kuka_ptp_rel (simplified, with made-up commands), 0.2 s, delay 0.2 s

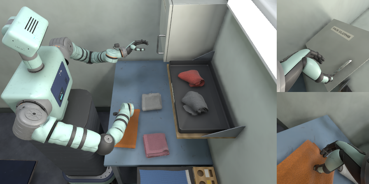R joints 60 17 -85 78 79 -40 -3, 375 99 17, 1 0 -100, 8 100 0, 35, tips 13 15 105, 18 63 105, 3 63 105. L joints 11 40 -11 135 -8 -77 172, 484 306 406, 94 -30 14, -31 -95 0, 48, tips 12 -9 105, 18 -70 105, 4 -70 105. Torso joints 336. Base. Camera 468 -588 1072, -2 63 -77, 100 1 -2

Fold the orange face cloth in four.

R: PTP_REL {A1 -0.01, A2 0.19, A3 0.01, A4 0.19, A5 0.01, A6 0.00, A7 -0.01}
R: GRIP(25.3)
R: SET_thumb({thumb_x -0.2, thumb_y 5.1, thumb_z 0.3})
R: SET_index({index_x 0.2, index_y -4.0, index_z -0.3})
R: SET_middle({middle_x -0.3, middle_y -4.8, middle_z -0.1})
L: GRIP(48.3)
